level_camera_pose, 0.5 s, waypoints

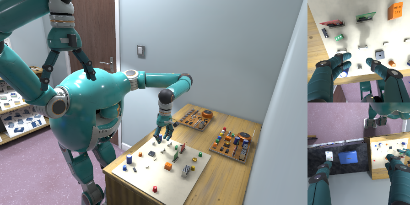R -241 176 541, 0 100 0, 61 0 79, 126, tips 0 -75 146, 12 74 147, -12 74 147. L 76 553 809, 1 100 0, -72 1 -70, 34, tips 0 26 145, 12 -25 147, -12 -25 146. Base. Camera 624, 2 40 92, 100 -5 0
R440544385500600500561500579126t500500500i500500500m500500500 L519638452501600500428501430034t500500500i500500500m500500500 B500500500

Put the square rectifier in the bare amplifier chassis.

L506642441500600500450500413034
